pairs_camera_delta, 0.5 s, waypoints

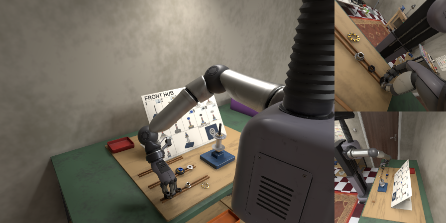R 3 271 707, 1 93 37, 58 30 -76, 11, tips 13 27 104, 20 50 105, 6 52 105, -8 36 48. Base. Camera 549, -1 -93 -37

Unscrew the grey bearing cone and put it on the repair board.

position x=+0 y=+0 z=+0 grip=+2 thumb thumb_x=+0 thumb_y=-2 thumb_z=+0 index index_x=+0 index_y=+2 index_z=+0 middle middle_x=+0 middle_y=+2 middle_z=+0 ring ring_x=+0 ring_y=+0 ring_z=+0 | base forward=+0 left=+0 turn_left=+0.0
